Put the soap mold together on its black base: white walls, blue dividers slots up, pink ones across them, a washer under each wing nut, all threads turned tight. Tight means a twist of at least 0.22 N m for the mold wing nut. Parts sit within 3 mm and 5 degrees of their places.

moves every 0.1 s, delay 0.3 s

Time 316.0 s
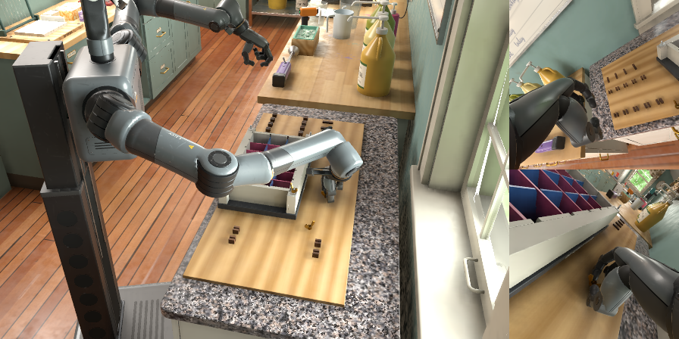C533 R563711545500600500503500600001t517532607i525556608m506544569r487540561e487651484 L509660673500600500400500496009t517471608i525436609m506456575r487460567e397610690

hold
R500500499i500496498m500501498r500501499
R500496499
R500493500
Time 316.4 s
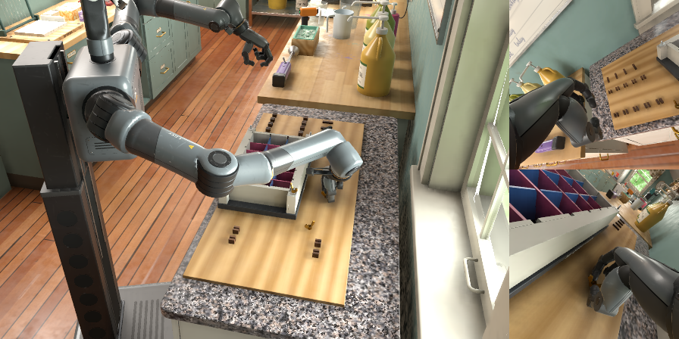C533 R563711545500600500503500600001t517532607i525556609m506544565r487541558e487651484 L509660673500600500400500496009t517471608i525436609m506456575r487460567e397610690

R500490500
R500482500
R500471500
R500459500
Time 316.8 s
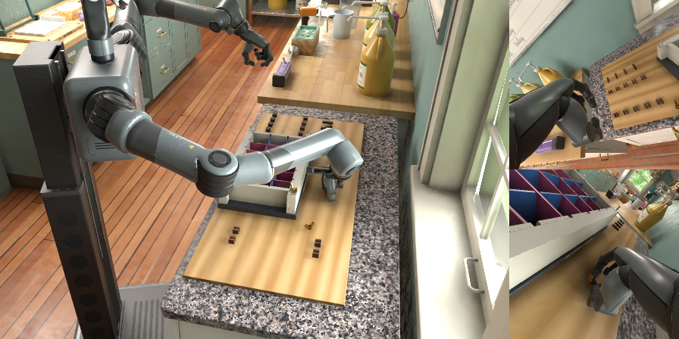C533 R563710545500600500503500600001t516533607i525556609m506545563r487542557e487650484 L510660673500600500400500496009t517471608i525436609m506456575r487460567e397610690

R500451500
R499452508501501500500e504478498
R497459520502502500500
R495473534504503500500
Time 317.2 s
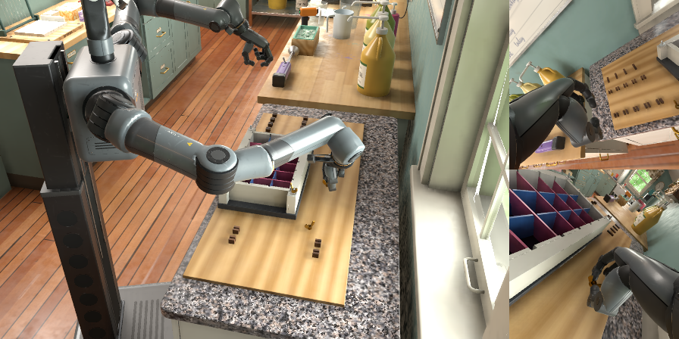C533 R563698545500600500503500600001t516533607i525556609m506545563r487542557e487646482 L510660673500600500400500496009t517471608i525436609m506456575r487460567e397610690

R493489546505504500500
R492499552505505500500
R492500553505505499500
R492500552506505499500e505505515
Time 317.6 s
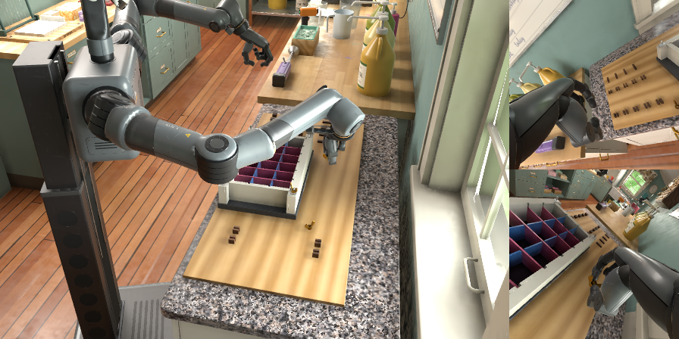C533 R562681553500600503506497600001t516533607i525556609m506545563r487542557e488640482 L509660673500600500400500496009t517471608i525436609m506456575r487460567e397609690

R491500552506505498500t503505498r500501499e506502516
R491500552506505498500
R491501552506505499500
R493505542505505499500
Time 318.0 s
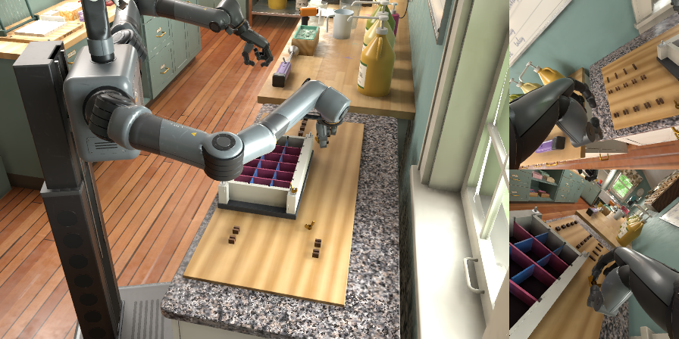C533 R559681576501599510513490599001t516533607i525556609m506545563r487542557e491642489 L510660673500600500400500496009t517471608i525436609m506456575r487460567e397610690

R495510529
R497510514502501499500
hold
hold
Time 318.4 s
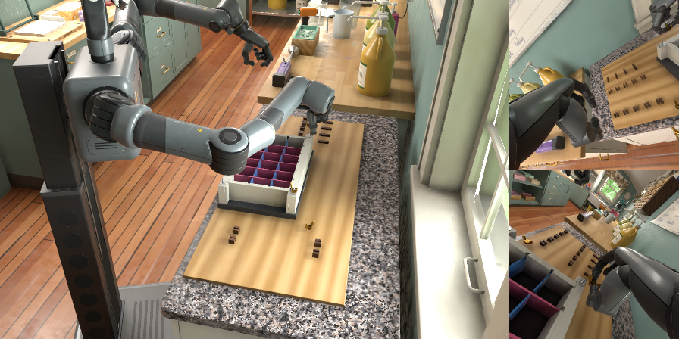C533 R555681597504598518520482596001t518533607i525556609m506545563r486543556e493644497 L510660673500600500400500496009t517471608i525436609m506456575r487460567e397610690

hold
R500500500
hold
hold
